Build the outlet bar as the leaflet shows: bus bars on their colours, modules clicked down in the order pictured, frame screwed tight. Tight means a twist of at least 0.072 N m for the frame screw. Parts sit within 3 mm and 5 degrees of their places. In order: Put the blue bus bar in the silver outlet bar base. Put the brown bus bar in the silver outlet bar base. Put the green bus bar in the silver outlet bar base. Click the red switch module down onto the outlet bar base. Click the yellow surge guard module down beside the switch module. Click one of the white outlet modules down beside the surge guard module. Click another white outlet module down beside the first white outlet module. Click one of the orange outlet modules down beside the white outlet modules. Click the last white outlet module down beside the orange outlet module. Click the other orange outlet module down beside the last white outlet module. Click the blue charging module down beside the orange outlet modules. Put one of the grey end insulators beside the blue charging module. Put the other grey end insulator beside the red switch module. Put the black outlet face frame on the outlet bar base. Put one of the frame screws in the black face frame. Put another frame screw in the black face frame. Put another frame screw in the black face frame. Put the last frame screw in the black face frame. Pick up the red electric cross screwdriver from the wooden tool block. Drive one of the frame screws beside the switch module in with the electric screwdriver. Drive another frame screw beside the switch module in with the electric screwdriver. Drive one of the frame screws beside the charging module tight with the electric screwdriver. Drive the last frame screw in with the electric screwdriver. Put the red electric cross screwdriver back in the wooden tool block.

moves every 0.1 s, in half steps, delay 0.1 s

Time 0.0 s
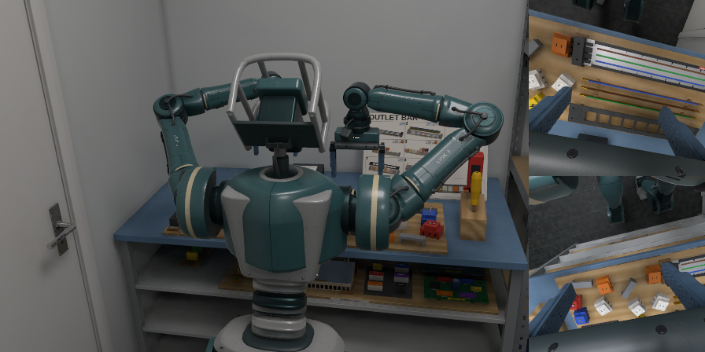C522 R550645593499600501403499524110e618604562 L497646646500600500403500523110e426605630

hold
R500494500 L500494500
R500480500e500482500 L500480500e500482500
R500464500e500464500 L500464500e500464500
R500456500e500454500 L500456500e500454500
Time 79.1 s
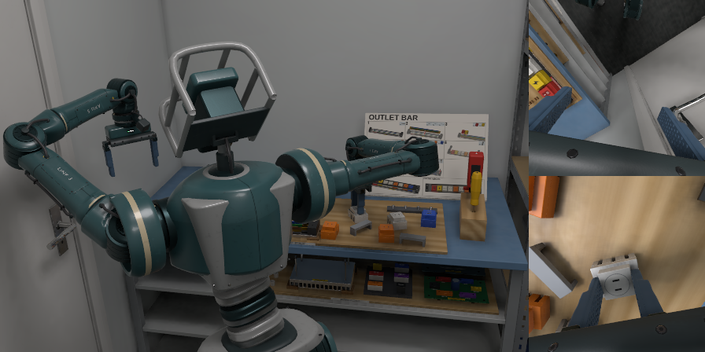C522 R561702657500600500475500597037e592633589 L401636600500600500413500450110e361595539

R485418500500502500500
R439428495500508500500
R397458492500514498500
R374482491500518498500
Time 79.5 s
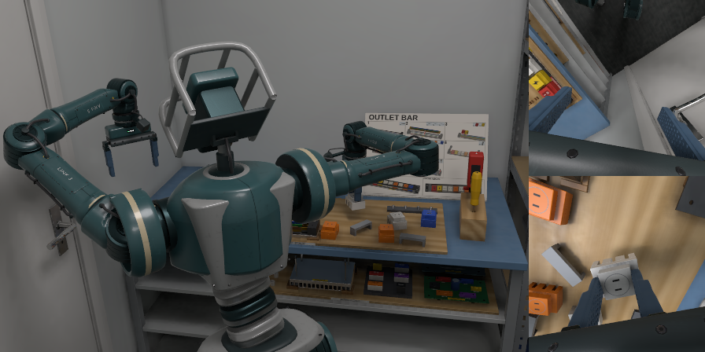C522 R553688656500600500479500598037e590634592 L401635600500600500413500450110e361595539

R369496489500520500500
R367500489500520502500
R367500489500520502500
R367502489498522501500e441516586
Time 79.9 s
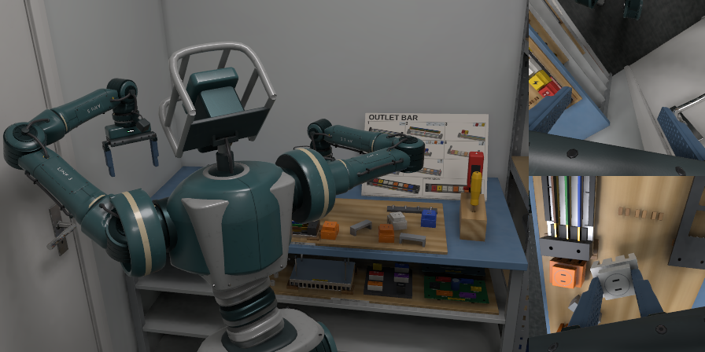C522 R525687654500600501493499600037e582637608 L401636600500600500413500450110e361595539

R369502489500522500500e428512589
R369500489500522500500e416508586
R369500489500520500500
R371500490500520502500
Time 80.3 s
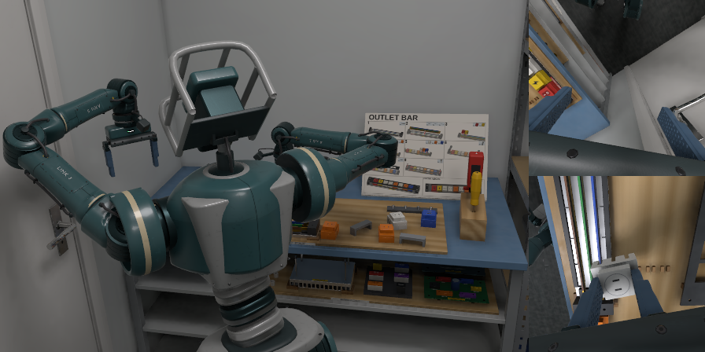C522 R497687652501600500509500600037e564639627 L401636600500600500413500450110e361595539

R374502491501520502500
R388508492501518502500
R406516495500514500500
R430530501500508500500
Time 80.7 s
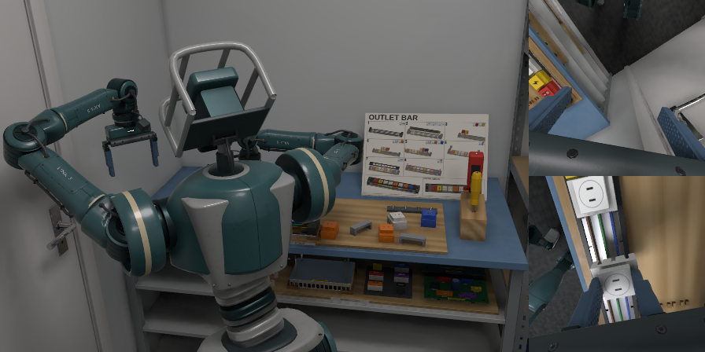C522 R472688650500600500522500598037e544642637 L401636600500600500413500450110e361595539

R452534502
R477522502
hold
R500500500
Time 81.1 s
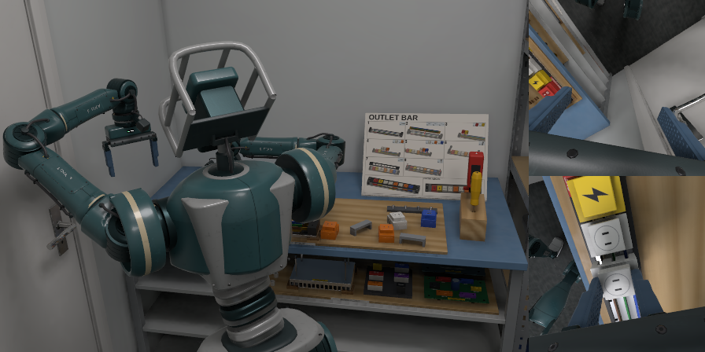C522 R464693650501600500524500597037e538644639 L401636600500600500413500450110e361595539

hold
hold
R496504501500498500500
R494508500
R496510501
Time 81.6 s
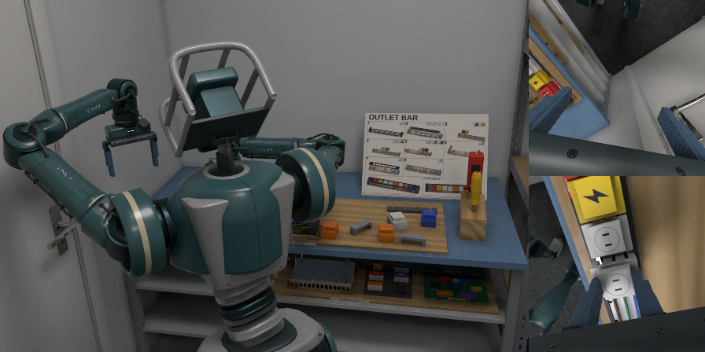C522 R463694651500600500523500597037e538644639 L401636600500600500413500450110e361595539

R498510501
R500512500
R500512500
R500512500
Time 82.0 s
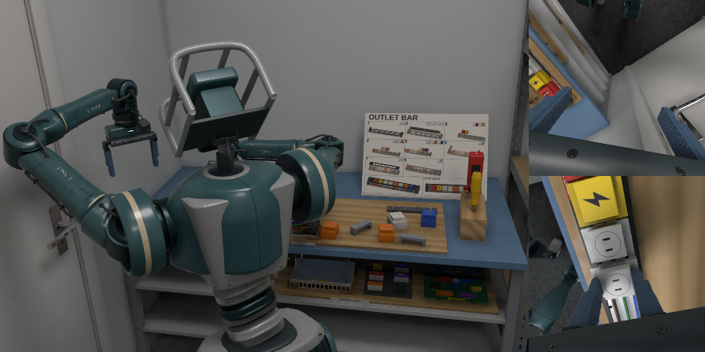C522 R463696651500600500523500597037e537645639 L401636600500600500413500450110e361595539

R500510500
R500512500
R502512500
R500516500
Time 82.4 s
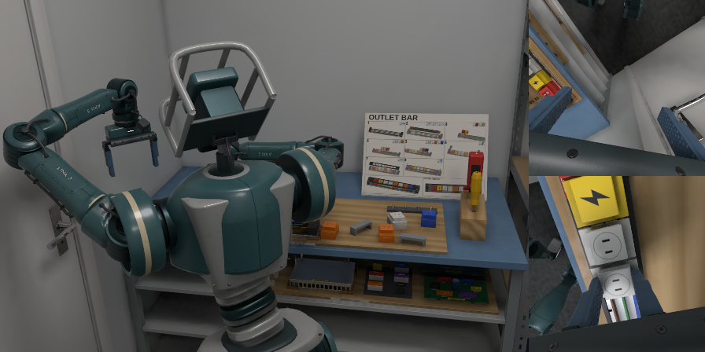C522 R463698651500600500523500597037e537646639 L401635600500600500413500450110e361595539

R500514500
R500520500
R500524500
R500528500e500502500
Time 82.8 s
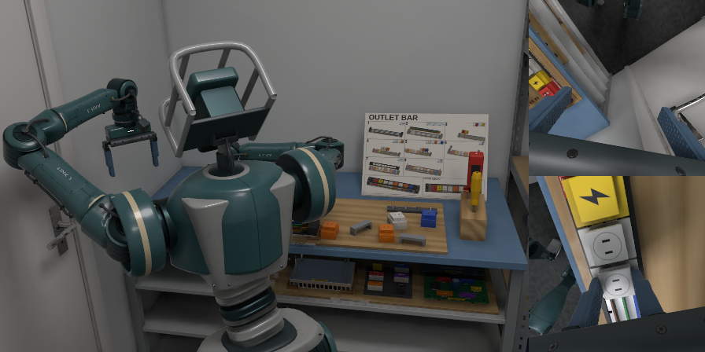C522 R463699650500600500523500597037e538647639 L401635600500600500413500450110e361595539

R500532500
R500502502
hold
hold
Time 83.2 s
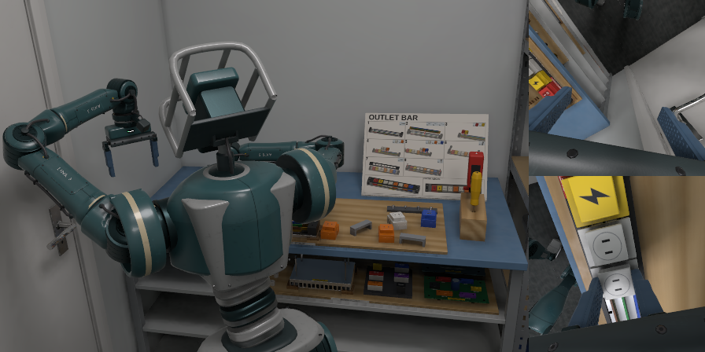C522 R463699651500600500523500597037e538645639 L401636600500600500413500450110e361595539

hold
hold
hold
R500500500500500500500
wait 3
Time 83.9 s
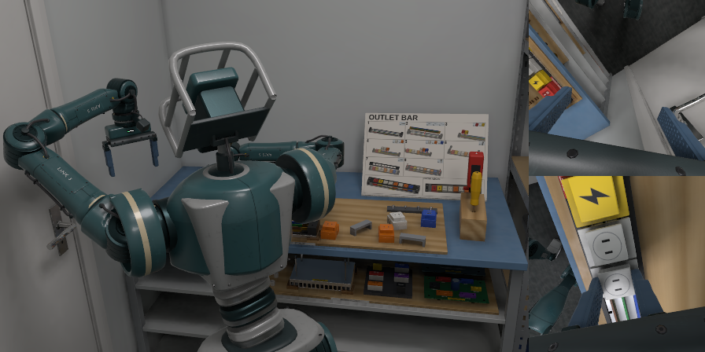C522 R463699651500600500523500597037e538645639 L401636600500600500413500450110e361595539

R500500502500500500513
hold
hold
hold
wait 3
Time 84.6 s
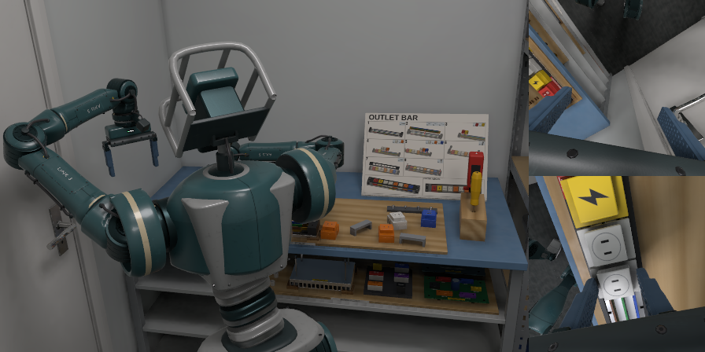C522 R463699651500600500523500597050e538645639 L401636600500600500413500450110e361595539

R500486498
R505470497500500500506
R540472489
R582484479500502500500
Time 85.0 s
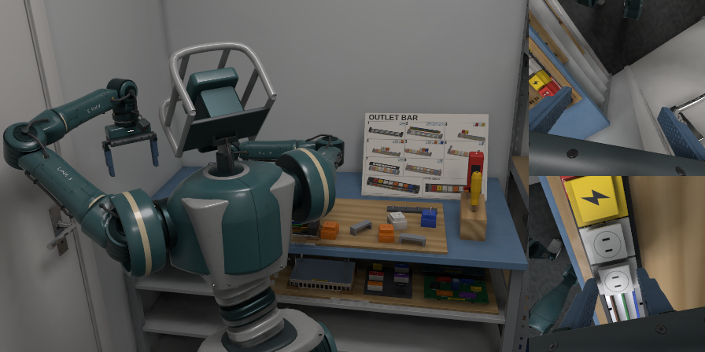C522 R464695650500600500523500597054e541644639 L401636600500600500413500450110e361595539

R610494472500504500500
R615498469498504500500
R615500469498504500500
R615500469498504500500
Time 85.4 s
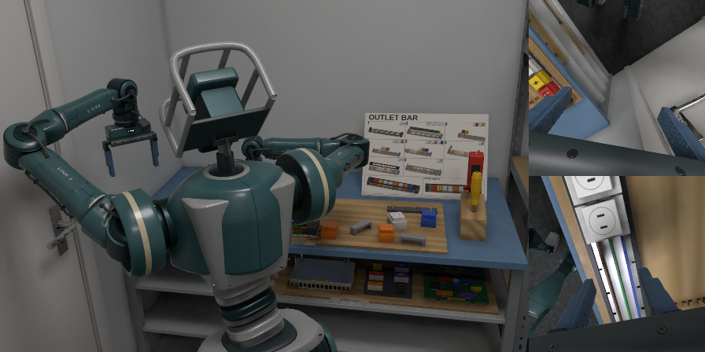C522 R486694645500600500526500597056e563642627 L401636600500600500413500450110e361595539

R615500469
R615502469499504498500
R611502470500504500500
R606500473500504500500
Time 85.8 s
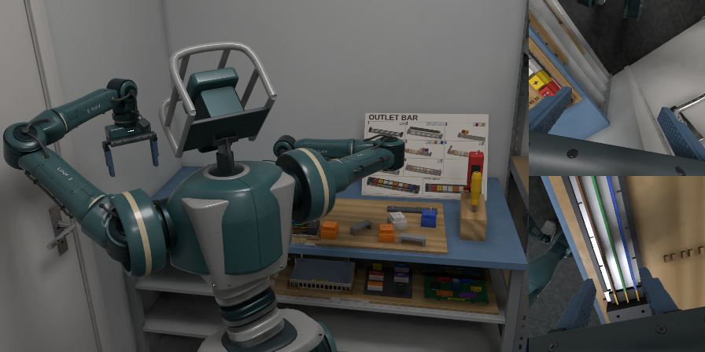C522 R510694638500600500528500596056e583637607 L401636600500600500413500450110e361595539

R595504475
R584510478498504500500e539484411
R568514482
R553516487
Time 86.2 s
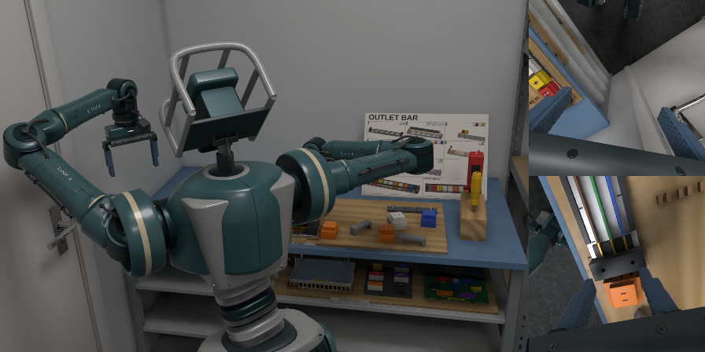C522 R530695633499600500531500595056e592633588 L401636600500600500413500450110e361595539

R533514492500500498500
hold
hold
hold
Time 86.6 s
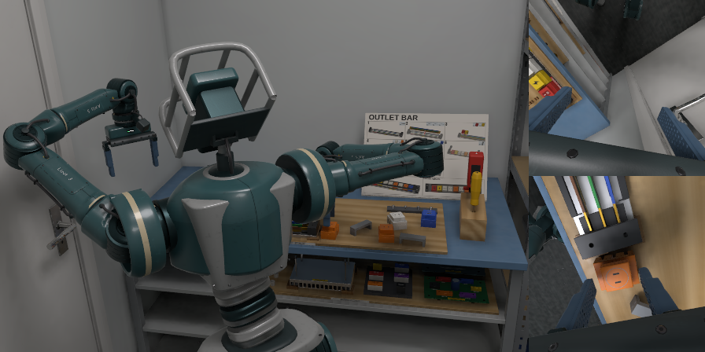C522 R536697632500600500531500595056e593632583 L401636600500600500413500450110e361595539

hold
R502516500
R504532501500502500460
R504526499500502500460
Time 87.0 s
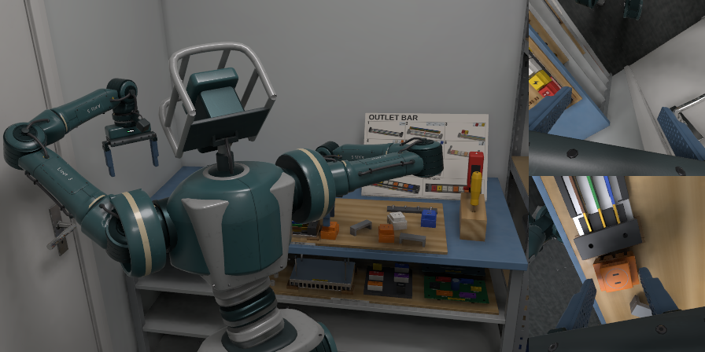C522 R536699632500600500531500595056e593632584 L401636600500600500413500450110e361595539

R502510500500500500460
R500500500500500500460
R500500500500500500462
hold
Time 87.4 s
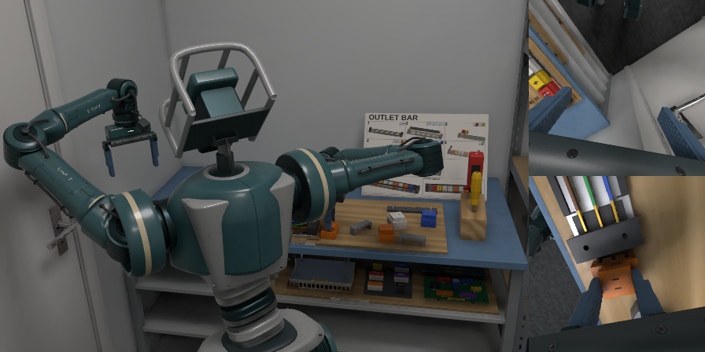C522 R536702632500600500532500595037e593632584 L401636600500600500413500450110e361595539

R500492500
R500456500
R491420502
R456426511500498500500
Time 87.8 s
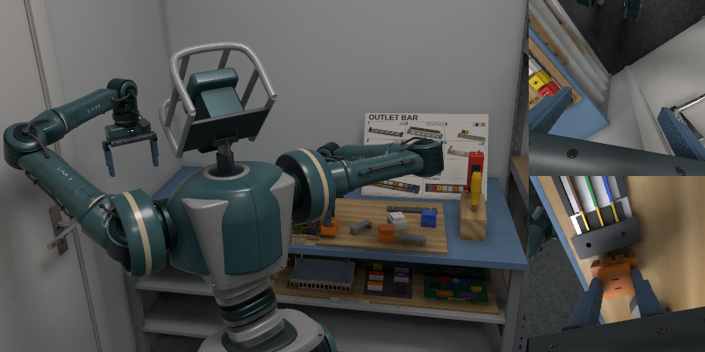C522 R536693632500600500532500595037e593632583 L401636600500600500413500450110e361595539

R414454522500496500500
R389478530498496500500
R383492532498496500500
R383498530500496500500
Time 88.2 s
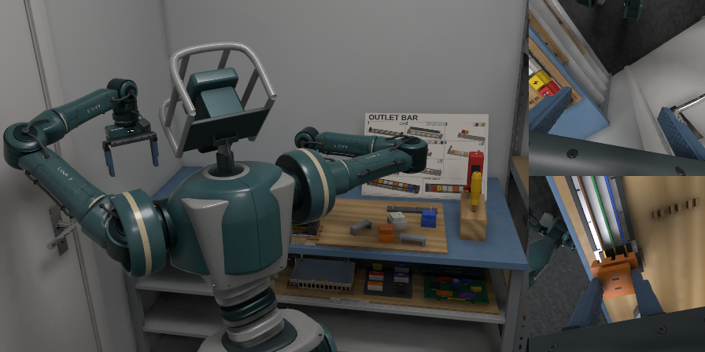C522 R515687638500600499529500596037e583637606 L401636600500600500413500450110e361595539

R383500530502494500500e412520610
R385500531502494500500
R389502530
R401510524500496502500
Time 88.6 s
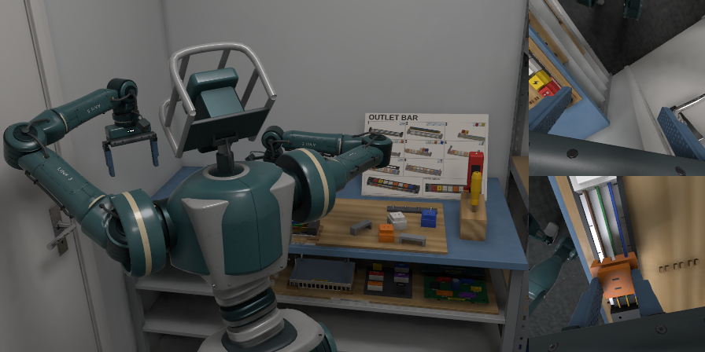C522 R494687643501600500526500597037e569640623 L401636600500600500413500450110e361595539

R416518522
R436528517
R454532511502498500500
R476522506
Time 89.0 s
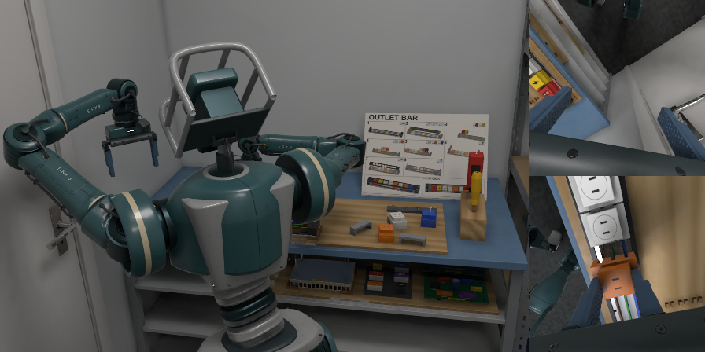C522 R476692647500600500524500597037e550644635 L401636600500600500413500450110e361595539

hold
hold
hold
R500500500
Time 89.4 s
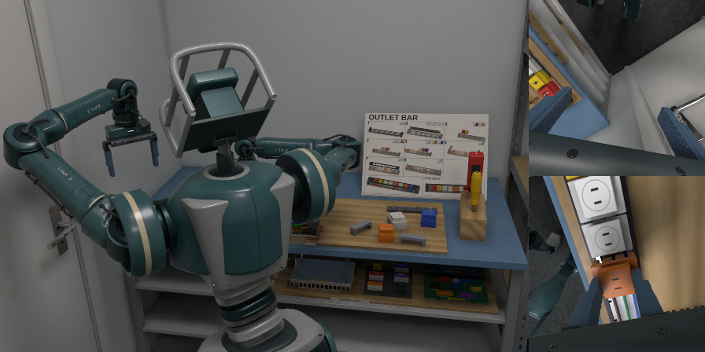C522 R475693648500600500524500597037e550644635 L401636600500600500413500450110e361595539

hold
R498504500
R496508501
R496512501
R498512500
R500512500
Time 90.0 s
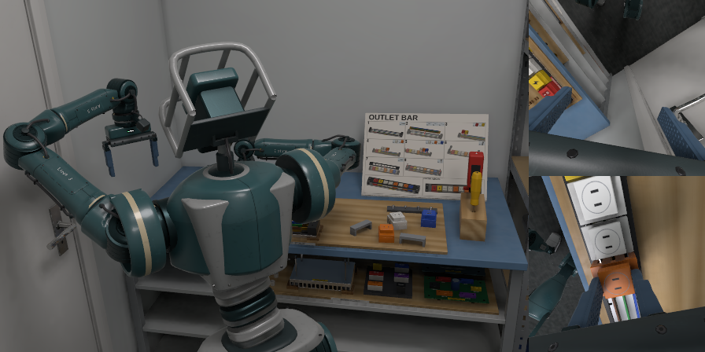C522 R474695648500600500524500597037e549645635 L401636600500600500413500450110e361595539

R500510500
R500510500
R500512500
R500512500
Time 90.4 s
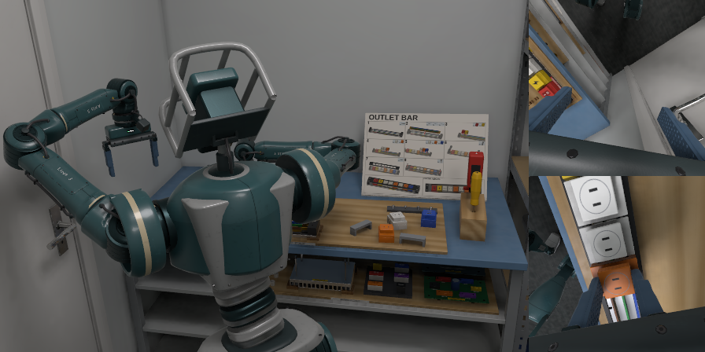C522 R474697648500600500524500597037e549646635 L401636600500600500413500450110e361595539

R500512500
R500516500
R500516500
R500520500
